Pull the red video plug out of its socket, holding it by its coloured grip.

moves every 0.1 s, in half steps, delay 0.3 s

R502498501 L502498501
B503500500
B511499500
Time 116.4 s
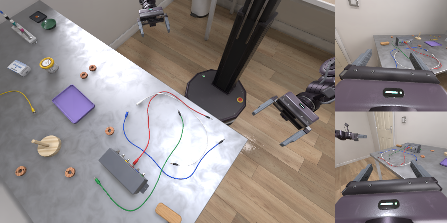C566 R478633410522508403403497478110e490551503 L569626293415512448448500585110e668557357

B522497500
B532496500
B541495500
B547494500
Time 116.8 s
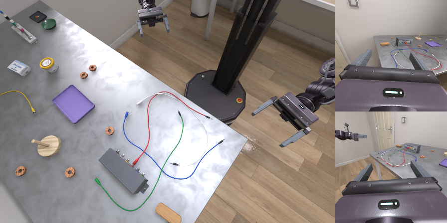C566 R476632408522508403403496478110e488551501 L568625292415512448448500585110e667557355

B551494500
R502500501 B553494500
B552494501
B549494501
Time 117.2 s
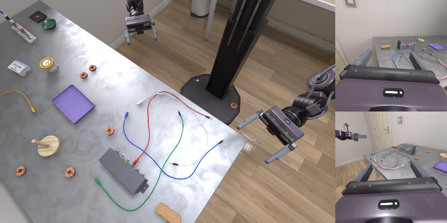C566 R461633395522508403403497478110e475551490 L553626279415512448448500585110e654557344

B544495500
B537496500
L505498504 B527497500
B517498500
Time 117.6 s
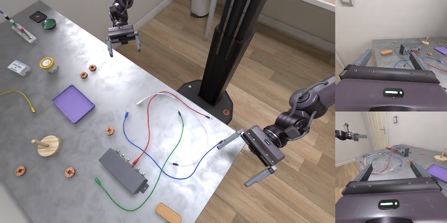C566 R444633380522509403403497477110e458551475 L536626264415512448448500585110e637557329

B507499500
hold
hold
hold
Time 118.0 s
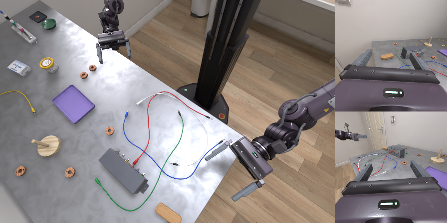C566 R436633373522509403403497477110e448551467 L528626256415512448448500585110e627557321

hold
hold
hold
hold
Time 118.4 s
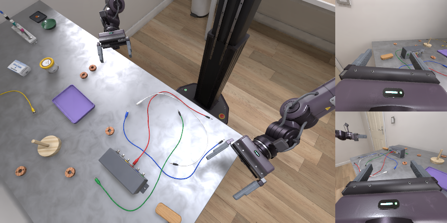C566 R437632374522508403403496477110e448551467 L529626257415512448448500585110e627557321

hold
hold
L484498505506498495460
L462498511514496488460
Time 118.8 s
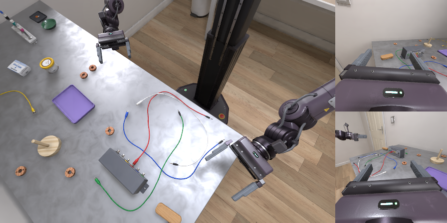C566 R436633373522508403403497477110e448551467 L528626257415512448448500585110e627557321

L441498518519494482460
L429498521523494477500
L419498527527492475460
L413500529527492475460
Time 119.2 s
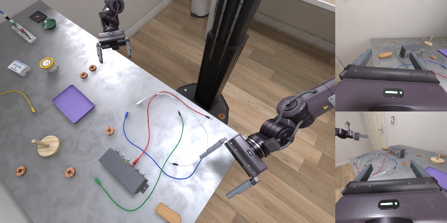C566 R436633373522508403403497477110e448551467 L522626258418521447446497584110e627557320

L410504529525494477460
L410510529525494477460
L411514528527492475500
L412518526527492475500e406558501
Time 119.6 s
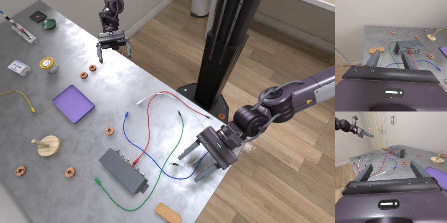C566 R436633373522508403403497477110e448551467 L501626265428548450439491579049e619563316

L415526526525492477500e394556505
L418532525525492477500e385548506
L426540522527492475500
L437546517527494475500
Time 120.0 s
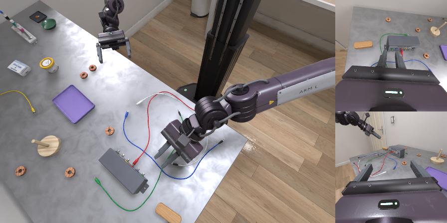C566 R436633373522509403403497477110e448551467 L483630269440567456433488574023e605572316

L454548511525494477500
L470546507524492478500
L484542505522494481500
L493532502518496483500
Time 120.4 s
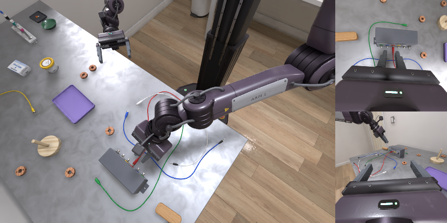C566 R436633373522508403403497477110e448551467 L467640274456584468427488567023e580581317

L500520503511496488500
L502510501506498495500
L503506500
L503500500
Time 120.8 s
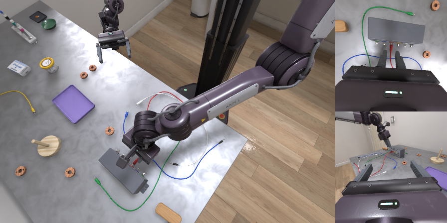C566 R436633373522508403403497477110e448551467 L463648274470593480423488562023e563581318

hold
hold
hold
hold
L504498498
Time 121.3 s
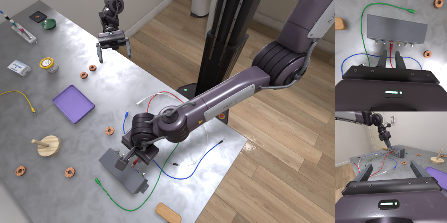C566 R436633373522508403403497477110e448551467 L463650275471594481422488562023e560580318

hold
hold
L504498501
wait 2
L498512499
L494528498
L492538497e474494498
